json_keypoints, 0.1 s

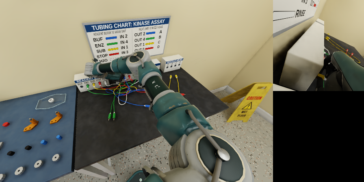R 635 -333 43, 10 -33 -94, -45 -86 26, 1, tips 12 36 105, 18 59 108, 6 45 63, -10 43 56, -22 42 51. Base. Head -41 46. Camera 115 -56 528, 53 -45 -72, -65 -76 0
{"arm": {"points": [622.7, -293.6, 155.1, 639.4, -324.3, 39.8, 629.8, -342.5, 45.2], "thumb": [12.2, 36.0, 105.3], "index": [18.4, 59.2, 108.2], "middle": [6.4, 45.3, 62.8], "ring": [-10.4, 43.3, 55.9], "little": [-22.3, 41.6, 50.9]}, "base": [0.0, 0.0, 0.000], "head": [-0.707, 0.804]}

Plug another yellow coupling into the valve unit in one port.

{"arm": {"points": [623.0, -293.4, 155.9, 640.2, -322.6, 40.1, 629.2, -343.6, 46.4], "thumb": [12.2, 33.0, 106.3], "index": [18.4, 61.2, 108.2], "middle": [6.4, 44.4, 62.4], "ring": [-10.4, 43.4, 55.9], "little": [-21.4, 41.8, 50.5]}}
